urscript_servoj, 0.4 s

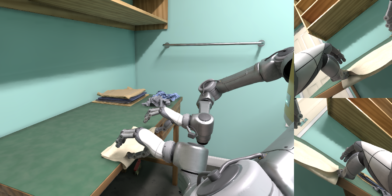R joints 59 33 -96 108 -36 -93 111, 636 -15 839, 82 4 -57, 57 2 82, 38, tips 14 24 134, 25 78 136, 7 78 136, -11 78 131. L joints 47 61 -88 116 -47 -75 119, 636 208 839, 82 -3 -57, -57 2 -82, 38, tips 14 -24 134, 25 -78 136, 6 -78 135, -11 -78 132. Torso joints 609. Base. Camera 340 742 1171, 37 -90 -25, -93 -38 -1
servoj([1.0305, 0.5836, -1.6770, 1.8919, -0.6215, -1.6299, 1.9390]) # right
rq_move(163) # right
set_thumb([0.014, 0.024, 0.134]) # right
set_index([0.025, 0.078, 0.136]) # right
set_middle([0.007, 0.078, 0.136]) # right
set_ring([-0.011, 0.078, 0.131]) # right
servoj([0.8159, 1.0662, -1.5362, 2.0206, -0.8138, -1.3094, 2.0843]) # left
rq_move(162) # left
set_thumb([0.014, -0.024, 0.134]) # left
set_index([0.025, -0.078, 0.136]) # left
set_middle([0.006, -0.078, 0.135]) # left
set_ring([-0.011, -0.078, 0.132]) # left
set_torso([0.609])
set_base([0.000, 0.000, 0.0000])

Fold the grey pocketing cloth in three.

servoj([1.0197, 0.5831, -1.6801, 1.9155, -0.6349, -1.6521, 1.9260]) # right
rq_move(162) # right
set_index([0.025, 0.077, 0.136]) # right
set_middle([0.007, 0.078, 0.135]) # right
servoj([0.8028, 1.0751, -1.5380, 2.0476, -0.8243, -1.3258, 2.0748]) # left
rq_move(161) # left
set_index([0.025, -0.077, 0.136]) # left
set_middle([0.007, -0.078, 0.135]) # left
